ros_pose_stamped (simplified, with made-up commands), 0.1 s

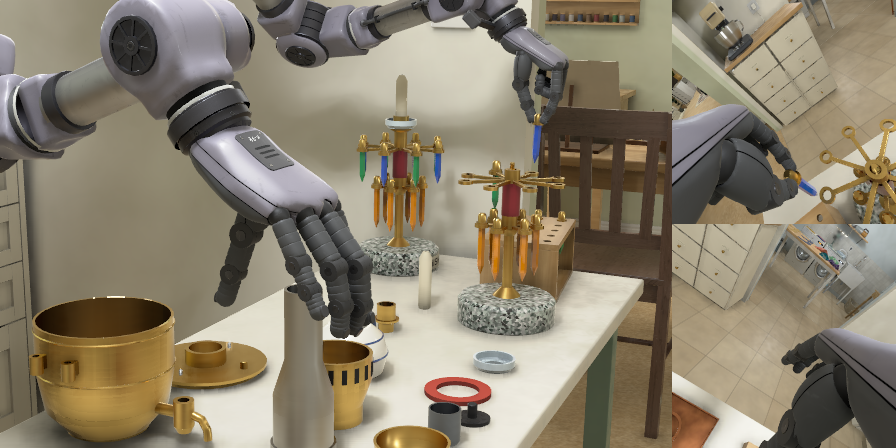R 600 -441 271, 0 0 -100, 100 0 0, 96, tips 15 -12 123, 26 105 124, 5 106 125, -16 106 122, -40 102 103. L 509 491 317, 0 1 -100, -100 -3 0, 0, tips 14 -37 124, 21 -58 125, 5 -45 63, -12 -42 56, -28 -40 51. Base. Camera 989 -1107 506, -45 86 -22, 88 47 1
right_pose: {position: {x: 0.6000, y: -0.4406, z: 0.2705}, orientation: {x: 0.707, y: 0.707, z: -0.001, w: 0.001}}
right_gripper: {position: 0.0960}
right_thumb: {thumb_x: 0.0150, thumb_y: -0.0120, thumb_z: 0.1231}
right_index: {index_x: 0.0259, index_y: 0.1054, index_z: 0.1244}
right_middle: {middle_x: 0.0050, middle_y: 0.1063, middle_z: 0.1253}
right_ring: {ring_x: -0.0161, ring_y: 0.1062, ring_z: 0.1217}
right_little: {little_x: -0.0397, little_y: 0.1020, little_z: 0.1032}
left_pose: {position: {x: 0.5086, y: 0.4908, z: 0.3169}, orientation: {x: -0.718, y: 0.696, z: 0.003, w: 0.002}}
left_gripper: {position: 0.0000}
left_thumb: {thumb_x: 0.0138, thumb_y: -0.0374, thumb_z: 0.1239}
left_index: {index_x: 0.0214, index_y: -0.0577, index_z: 0.1253}
left_middle: {middle_x: 0.0050, middle_y: -0.0448, middle_z: 0.0634}
left_ring: {ring_x: -0.0117, ring_y: -0.0424, ring_z: 0.0557}
left_little: {little_x: -0.0276, little_y: -0.0397, little_z: 0.0512}
base: {forward: 0.0000, left: 0.0000, turn_left: 0.000}

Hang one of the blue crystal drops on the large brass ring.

right_pose: {position: {x: 0.6000, y: -0.4401, z: 0.2703}, orientation: {x: 0.707, y: 0.707, z: 0.000, w: 0.000}}
left_pose: {position: {x: 0.5080, y: 0.4839, z: 0.3170}, orientation: {x: -0.717, y: 0.697, z: 0.003, w: 0.001}}
left_gripper: {position: 0.0001}
left_thumb: {thumb_x: 0.0175, thumb_y: -0.0505, thumb_z: 0.1198}
left_index: {index_x: 0.0203, index_y: -0.0434, index_z: 0.1195}
left_middle: {middle_x: 0.0050, middle_y: -0.0448, middle_z: 0.0633}
left_ring: {ring_x: -0.0115, ring_y: -0.0420, ring_z: 0.0563}
left_little: {little_x: -0.0273, little_y: -0.0394, little_z: 0.0516}
